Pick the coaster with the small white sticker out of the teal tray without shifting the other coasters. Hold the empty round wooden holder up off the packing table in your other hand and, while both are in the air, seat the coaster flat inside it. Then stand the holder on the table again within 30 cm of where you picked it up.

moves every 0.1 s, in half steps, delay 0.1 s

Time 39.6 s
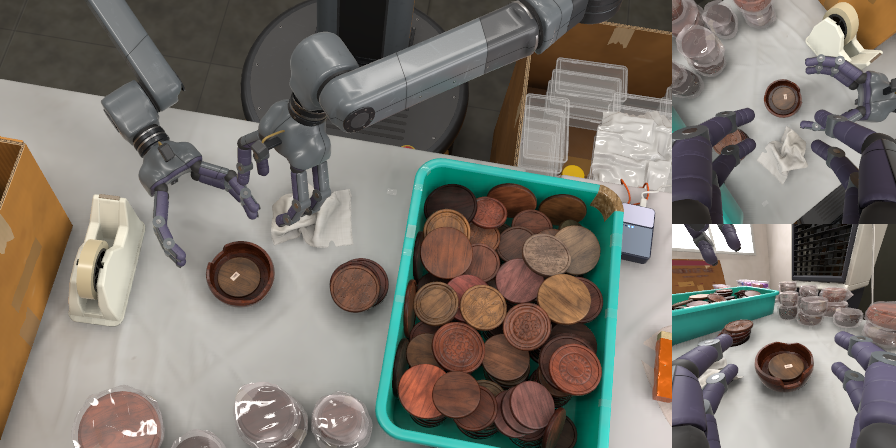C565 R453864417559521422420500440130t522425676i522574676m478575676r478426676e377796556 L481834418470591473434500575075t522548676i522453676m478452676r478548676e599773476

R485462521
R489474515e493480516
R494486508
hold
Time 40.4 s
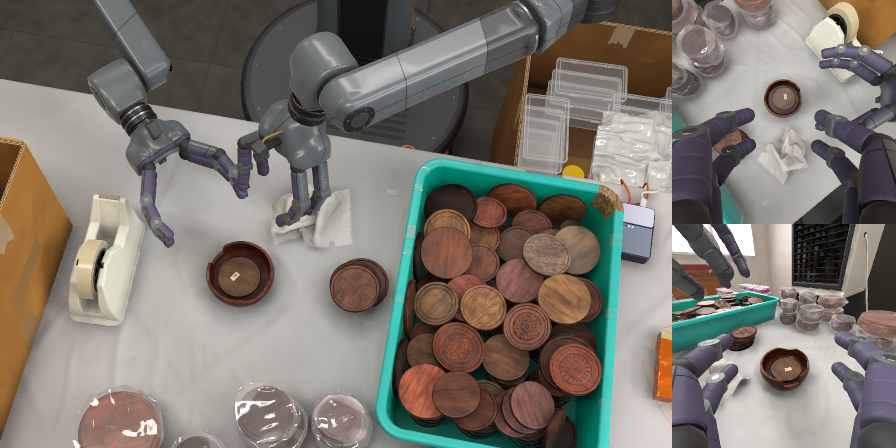C565 R450857421559521422420501440130t522425676i522574676m478575676r478426676e375792561 L481834418470591473434500575075t522548676i522453676m478452676r478548676e599773476

hold
hold
hold
hold
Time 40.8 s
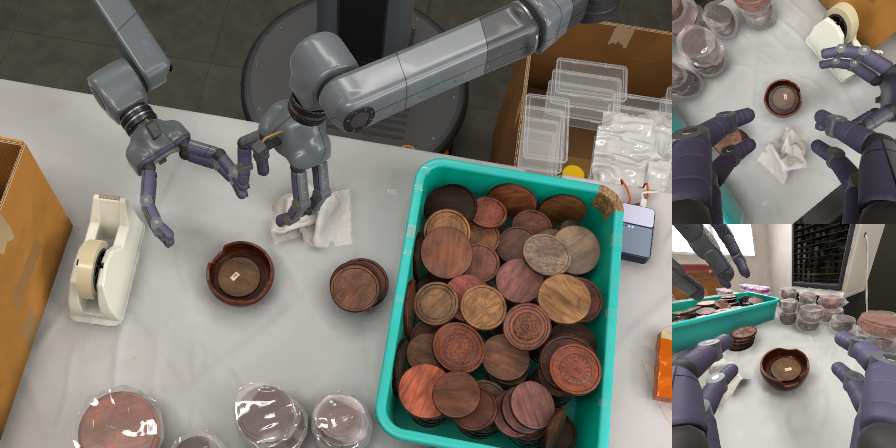C565 R450857421559521422420501440130t522425676i522574676m478575676r478426676e375792561 L481834418470591473434500575075t522548676i522453676m478452676r478548676e599773476

hold
hold
hold
hold
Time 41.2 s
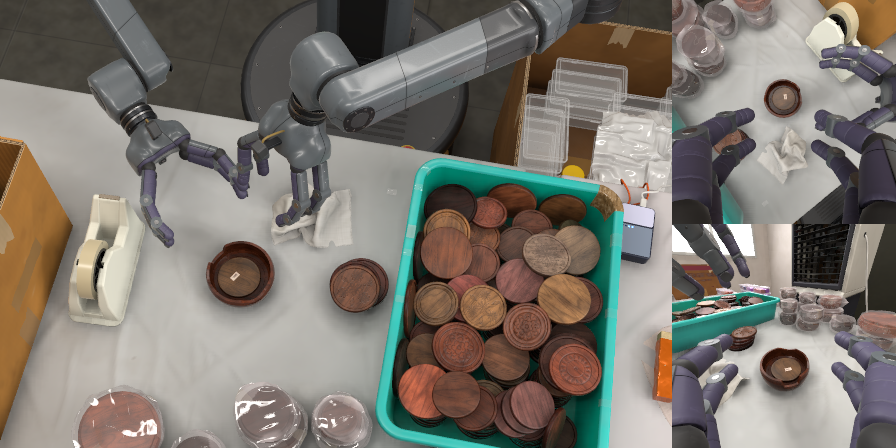C565 R450857421559521422420501440130t522425676i522574676m478575676r478426676e375792561 L481834418470591473434500575075t522548676i522453676m478452676r478548676e599773476

done
